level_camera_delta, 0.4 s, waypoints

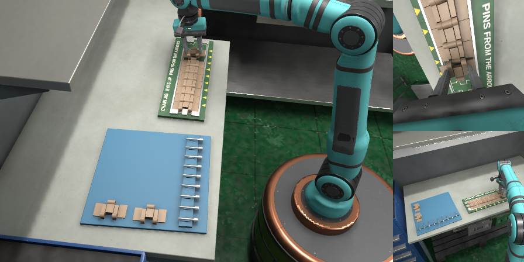R 30 848 1192, 17 98 -2, -98 17 9, 40. Camera 896, 4 73 68, 100 -5 0

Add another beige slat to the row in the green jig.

R503509499501501510490
